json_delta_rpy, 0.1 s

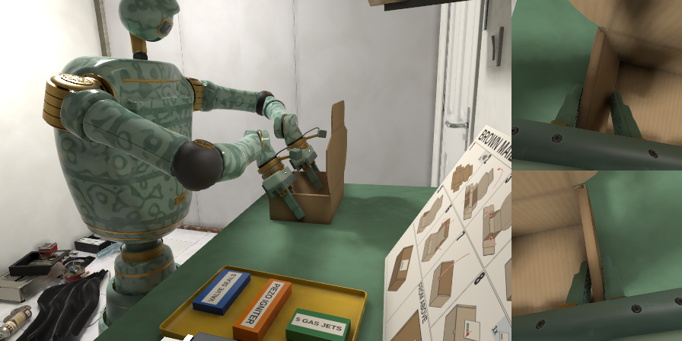R 493 19 27, 54 -4 -84, -2 -100 4, 16. L 510 242 41, 49 0 -87, -4 -100 -2, 38. Base. Camera 676 -833 349, -32 92 -23, 95 32 -6

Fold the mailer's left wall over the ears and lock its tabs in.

{"right": {"grip": 0.14}, "left": {"position": {"x": -0.9, "y": 2.4, "z": -0.2}, "rotation": {"roll": -0.2, "pitch": -0.9, "yaw": -0.1}, "grip": 0.26}}
